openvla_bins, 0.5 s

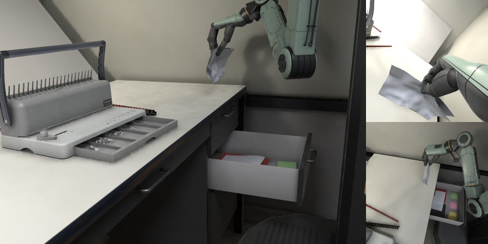R 131 -286 1462, -26 88 39, -90 -37 24, 0, tips 19 46 150, 28 64 151, 5 61 151, -16 59 146. Camera 619, -3 -96 -27

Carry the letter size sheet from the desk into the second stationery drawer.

206 166 112 132 125 135 0 128 128 128 128 128 128 128 128 128 128 128 128
